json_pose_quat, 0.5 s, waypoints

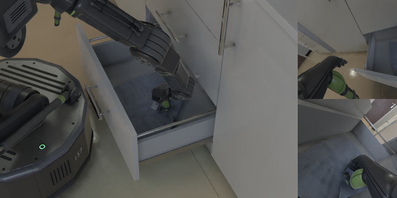R 309 -412 119, 7 -4 -100, 49 87 0, 0, tips 17 48 116, 20 61 122, 4 65 123, -13 68 122, -28 70 110. L 358 -34 394, 0 0 -100, -100 0 0, 96, tips 15 12 123, 21 -106 124, 4 -106 125, -13 -107 122, -28 -104 102. Camera -762 -859 1420, 62 29 -73, 41 -91 -2
{"right": {"position": [0.309, -0.412, 0.119], "rotation": [0.039, 0.252, 0.967, -0.011], "gripper": 0.000, "thumb": [0.017, 0.048, 0.116], "index": [0.020, 0.061, 0.122], "middle": [0.004, 0.065, 0.123], "ring": [-0.013, 0.068, 0.122], "little": [-0.028, 0.070, 0.110]}, "left": {"position": [0.358, -0.034, 0.394], "rotation": [0.001, -0.707, 0.707, 0.000], "gripper": 0.096, "thumb": [0.015, 0.012, 0.123], "index": [0.021, -0.106, 0.124], "middle": [0.004, -0.106, 0.125], "ring": [-0.013, -0.107, 0.122], "little": [-0.028, -0.104, 0.102]}}

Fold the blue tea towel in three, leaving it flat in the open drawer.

{"right": {"position": [0.308, -0.415, 0.119], "thumb": [0.016, 0.043, 0.121], "index": [0.021, 0.057, 0.124], "middle": [0.004, 0.062, 0.124], "ring": [-0.013, 0.060, 0.122], "little": [-0.027, 0.062, 0.110]}}
